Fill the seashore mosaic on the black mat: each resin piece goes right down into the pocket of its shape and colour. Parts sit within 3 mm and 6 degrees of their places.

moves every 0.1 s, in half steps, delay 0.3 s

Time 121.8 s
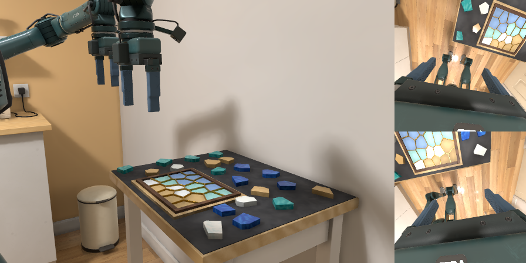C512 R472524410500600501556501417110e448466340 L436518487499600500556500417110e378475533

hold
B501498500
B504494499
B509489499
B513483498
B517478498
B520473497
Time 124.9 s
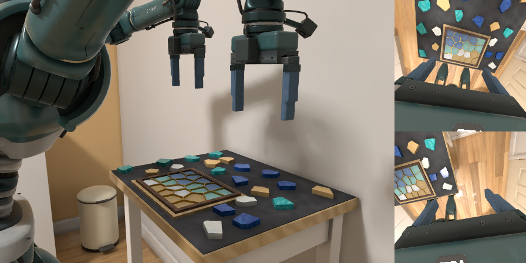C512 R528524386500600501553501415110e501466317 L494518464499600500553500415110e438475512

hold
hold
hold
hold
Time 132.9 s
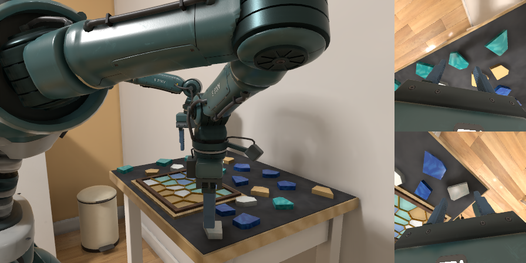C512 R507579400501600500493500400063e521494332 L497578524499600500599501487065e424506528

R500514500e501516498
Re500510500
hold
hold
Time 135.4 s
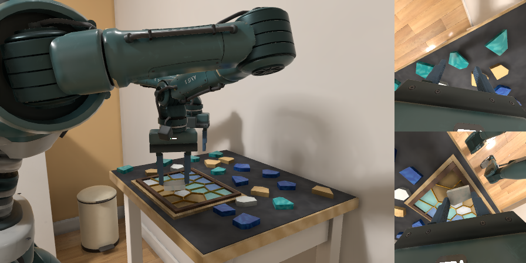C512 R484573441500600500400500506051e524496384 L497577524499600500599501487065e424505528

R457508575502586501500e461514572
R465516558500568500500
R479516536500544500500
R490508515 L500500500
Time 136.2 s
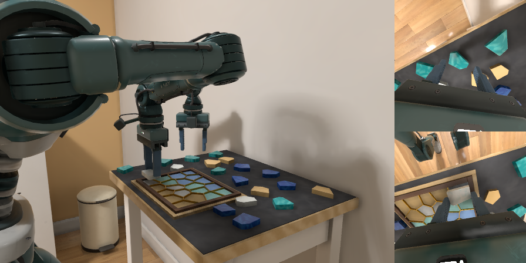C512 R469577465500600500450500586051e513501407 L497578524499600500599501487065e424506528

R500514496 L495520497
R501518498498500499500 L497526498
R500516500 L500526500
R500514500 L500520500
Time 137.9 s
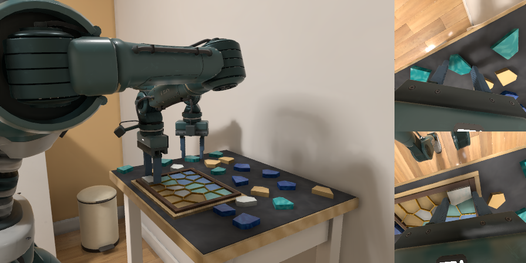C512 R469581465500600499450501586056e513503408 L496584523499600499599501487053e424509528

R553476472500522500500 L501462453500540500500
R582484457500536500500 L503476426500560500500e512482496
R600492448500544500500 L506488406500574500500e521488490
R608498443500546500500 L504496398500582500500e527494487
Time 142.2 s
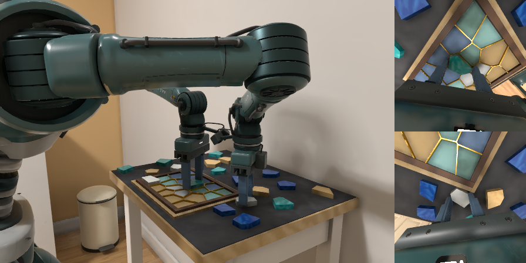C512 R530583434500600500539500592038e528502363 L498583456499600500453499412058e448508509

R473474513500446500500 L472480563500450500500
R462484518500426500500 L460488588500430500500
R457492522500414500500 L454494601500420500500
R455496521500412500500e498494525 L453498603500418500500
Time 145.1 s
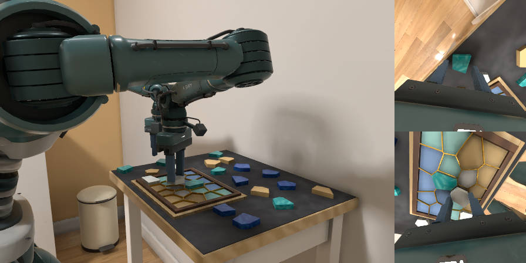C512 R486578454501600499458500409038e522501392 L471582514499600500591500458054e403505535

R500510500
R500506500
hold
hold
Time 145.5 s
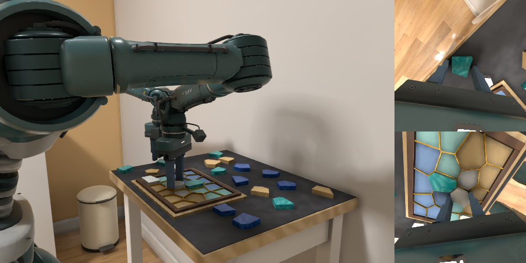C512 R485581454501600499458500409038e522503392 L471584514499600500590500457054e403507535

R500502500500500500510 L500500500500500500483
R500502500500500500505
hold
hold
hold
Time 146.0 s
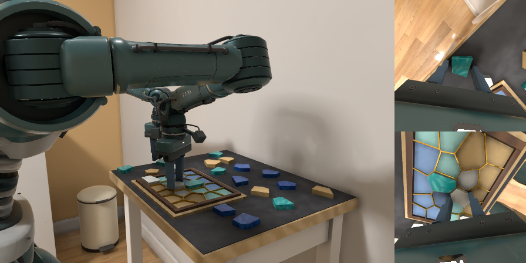C512 R485581454501600500458500409045e522503392 L471584514499600500590500457046e403507535

hold
R500490500 L500490500
R500476500 L500468500
R508470491500504500500 L502456494500488500500
R523472475500510500500 L501460484500470500500
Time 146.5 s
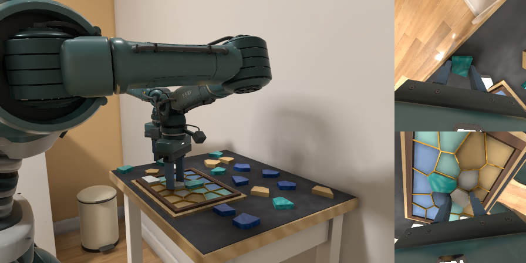C512 R485581454501600499458500409043e522503392 L471584514499600500590501457041e403506535

R542478456500518500500 L502472471500450500500
R558488440500526500500 L505484458500432500500e519490496
R566496431500532500500 L507492452500422500500e528492494
R568500427500532500500 L505496451500418500500e525496495
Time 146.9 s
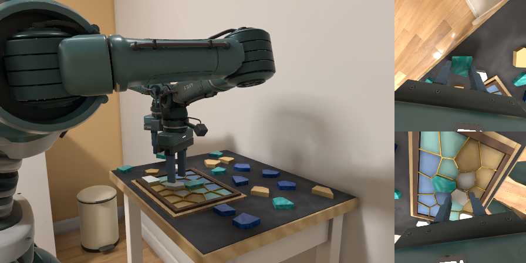C512 R489575451501600500454500411043e524499385 L471576511500600500596500472041e403504535

R566502426500532500500 L504498453499416502500e525500495
R565504428500532500500e504496412 L505498451498416499500e525500490
R560510436500528500500e498496425 L507498452500416500500
R548520448498522499500 L505500451500418500500
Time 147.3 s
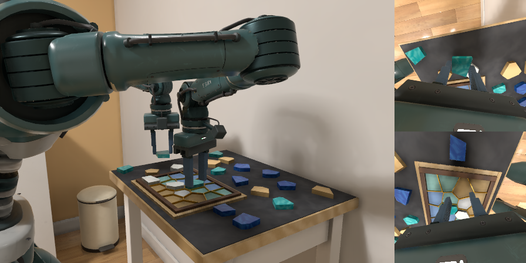C512 R503574435501600500434500425043e528499364 L472575501499600500595501530041e408502534

R530520467498514499500 L504502453498418499500
R513510487 L504500453498416499500
R502502497500502500500 L505502451500416500500e537500486
L507502452500416500500
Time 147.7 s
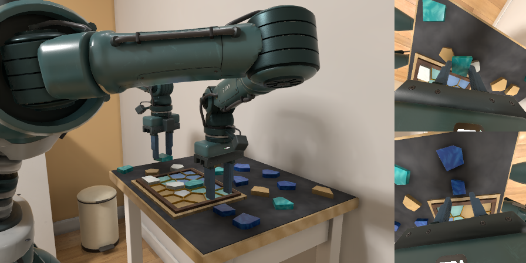C512 R515577423501600500421501439043e527499351 L473574490499600500559500581041e414504532

L507504452500416500500
L504506453500416500500
L504510457500426500500
L503514466498440499500
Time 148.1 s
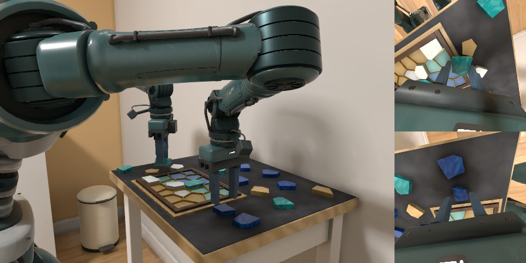C512 R516578422501600500420501440043e527499351 L475575480500600500500500600041e422504529

L502514478498460499500
hold
L501502498500496500500
hold
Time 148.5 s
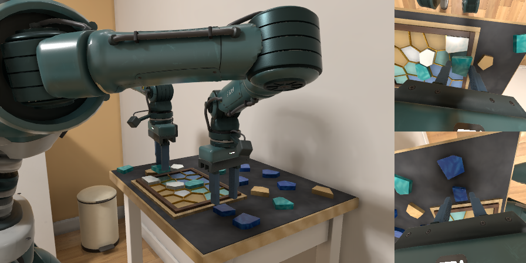C512 R516578422501600500420501440043e527499351 L475577471500600500451500587041e427508527

hold
R499512502 L502506501502500501500
R499522502497500501500 L503514502e508500495
R499526502 L502518501
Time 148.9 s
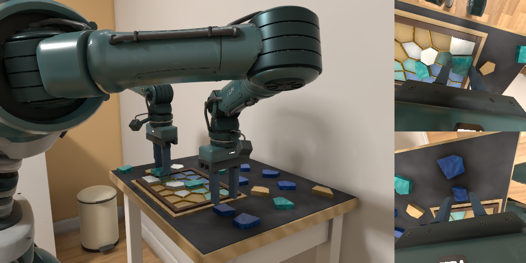C512 R516578422501600500420501440043e527499351 L475578471500600500447500585041e427508526

R500522500 L499516502
R500512500 L500514500
R500504500 L500510500
L500506500
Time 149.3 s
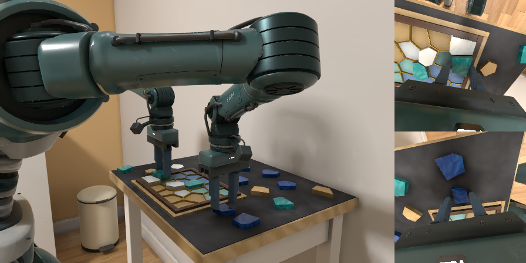C512 R515582422500600499420500440043e527501353 L476581471499600500447499585041e428509526

hold
hold
R500500500500500500486 L500502500499500502510
L500502500499500502505
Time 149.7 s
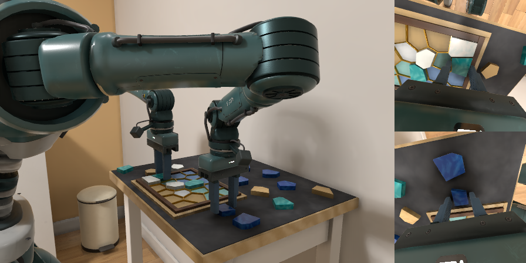C512 R515583422500600499420500440043e527502353 L476582471499600500447499585041e428510526

hold
hold
hold
hold
R500488500 L500490500
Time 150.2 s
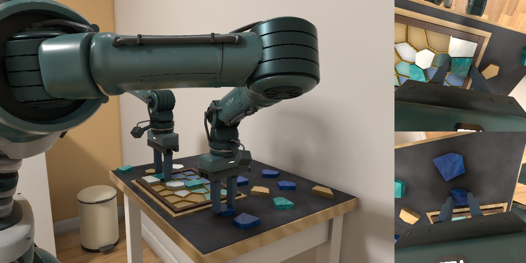C512 R515583422500600499420500440033e527502353 L476583471498600500447499585051e428510526

R500468500 L500478500
R496456514 L490470508500510500500
R487460539 L474472519500528500500
R476470568500500500500 L457480534500550500500
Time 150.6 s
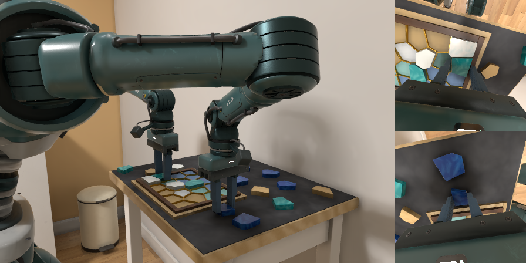C512 R515581422500600499420500440033e527500352 L476581471498600500447499585046e428509526

R467484593 L439490547500572500500
R463494607 L429496555500582500500
R460496610e484502611 L427498555500586500500e405484527
R461498608e475504605 L427502555500586500500e402486523
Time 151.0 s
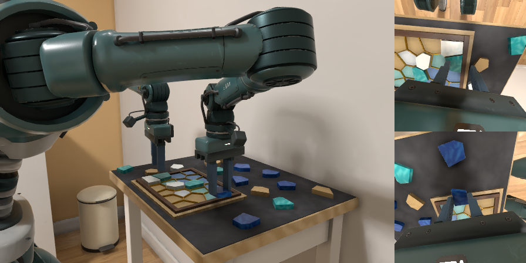C512 R512574433500600499420500440033e528498365 L469576476499600500473500596046e417505531

R461500608503500499500e467506603 L428504553500586500500
R461504608 L435510549499578502500
R463506609 L448520540500562500500
R468510598 L468520524500540500500
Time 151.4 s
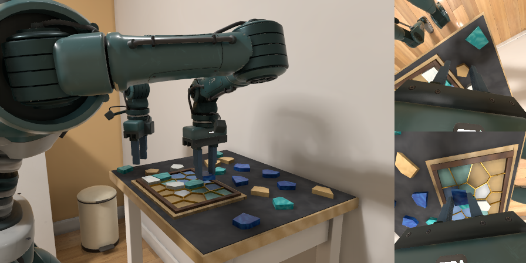C512 R503573457500600499420499440033e523499390 L453576489499600500537500593046e394503536

R473518575 L486510510502518501500
R484518547
R496510521
hold
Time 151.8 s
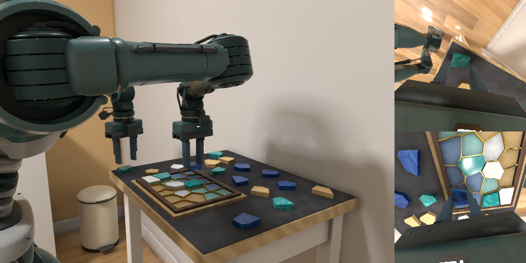C512 R495575479500600499420500440033e512504409 L443579496500600500570501571046e383504536

hold
R501500498
R500504500500502500500 L500506500500500500510
R497510501 L501516498
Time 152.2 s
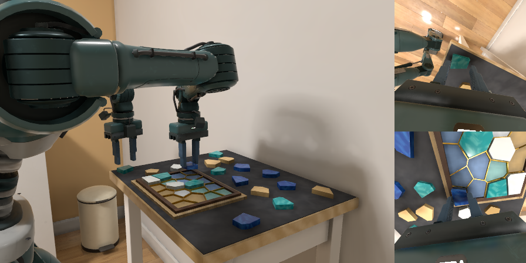C512 R494576483501600500420500440033e510505412 L443579496499600500570500571046e383504536

R497516501500502500500 L501524498
R500518500 L500524500
R500516500 L500516500
R500512500
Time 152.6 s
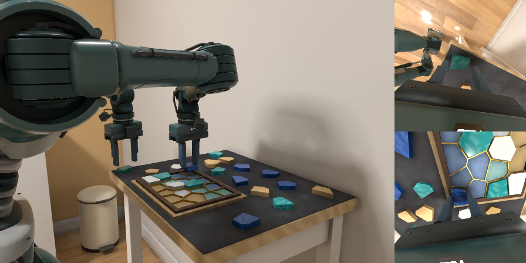C512 R493578483500600500419500441033e510506412 L443582496499600500570500571056e384505536

R501508498 L500502500
hold
hold
hold
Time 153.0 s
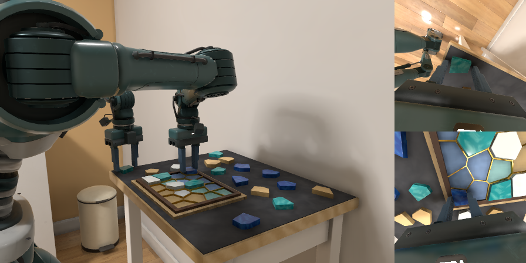C512 R493581484501600500419500441033e509508412 L443584496499600500570500571056e385506536

R501502498500500500510 L500498500500500500483
R501502498500500500505
hold
hold
hold
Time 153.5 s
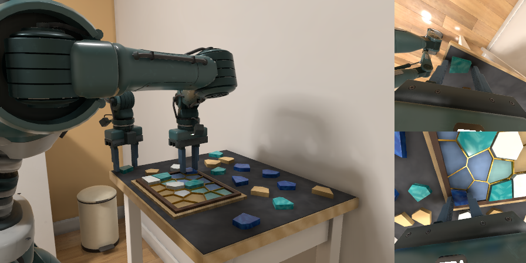C512 R494581483500600500419500441037e510508412 L443584496499600500570500571049e385506536

hold
R499490502 L500490500
R499476502 L500470500
R512470493500496500500 L510458488500510500500
R535472479500484500500 L529460469499526502500
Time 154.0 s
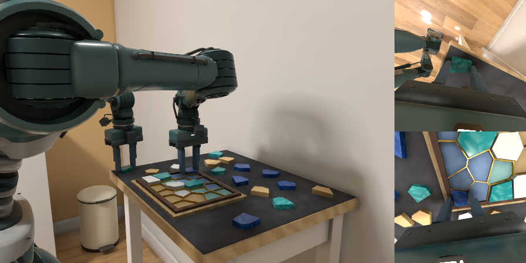C512 R494581483500600500419500441038e510507412 L443584496499600500570500571043e384506536

R559482464500472500500 L554470445499544502500e590478501
R580490449500462500500 L575484424500562500500e628484489
R592494442500454500500 L586492415500572500500e642492475
R595496440500452500500 L586496410498576499500e636494461
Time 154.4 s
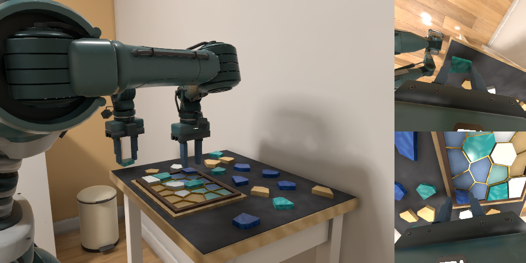C512 R498575480501600500424501435038e514504406 L448576491499600500579501561043e394502536

R593498441498454499500 L586498410498576499500
R593500441498454499500 L587500409498574499500
R595502440497454501500 L589502410498574499500
R595502440499452502500 L588500411498576499500
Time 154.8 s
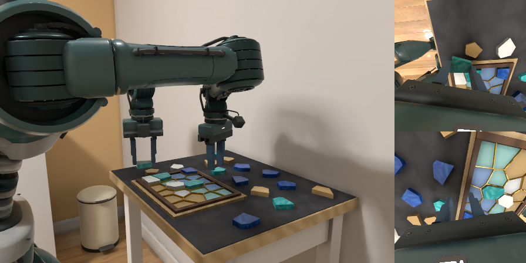C512 R518574468500600501450501413038e522503392 L466574472499600500599501510043e425501528

R593502441500452500500 L586502410498576499500
R593504441500454500500 L588504411499574497500
R593506441498454499500 L578510422499566497500
R593506441498452499500 L563518438499554497500
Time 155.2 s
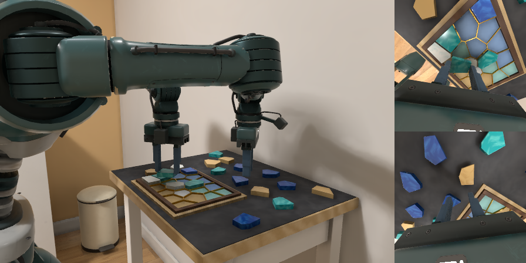C512 R539574455500600500484500401038e526504381 L485574452498600500589502454043e447503511

R584510447500456500500 L542516460499536497500
R566516457500466500500 L519508486
R542516472501478498500
R518506490499490497500
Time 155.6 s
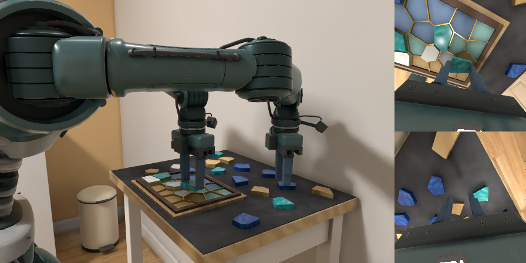C512 R559575442500600500519500402038e527507375 L500577436499600500559501419043e458506495

hold
L500500500
hold
R500500500
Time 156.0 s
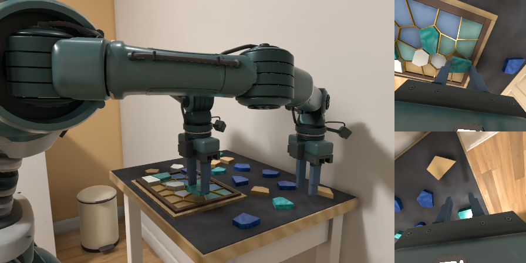C512 R567578437500600500532500405038e527508375 L501578435500600500557500418043e458507495

B501500500
B510500500
B524500500
L503502502499500502500 B537500500
B542500499
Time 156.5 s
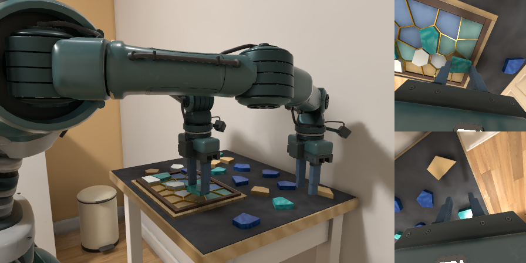C512 R567577438501600500532500405038e528508376 L502578436500600500557500418043e459507495

B536500499
B520500500
hold
hold
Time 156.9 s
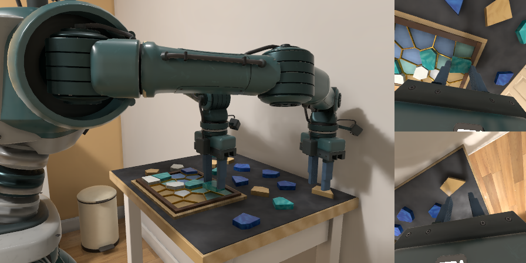C512 R581578446500600500532500405038e542508384 L515578444499600499557500418043e473507504

hold
hold
hold
hold
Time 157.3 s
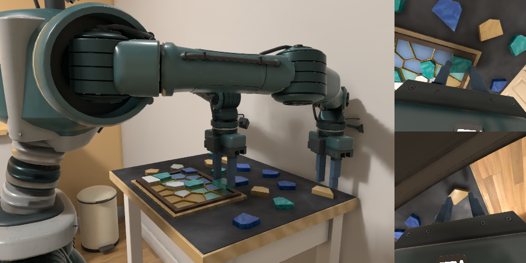C512 R583577447500600500532500405038e543508385 L517577445499600500557500418043e474507505

hold
hold
R498502506500500500538 L502508501
R498504511502498501500 L503516499
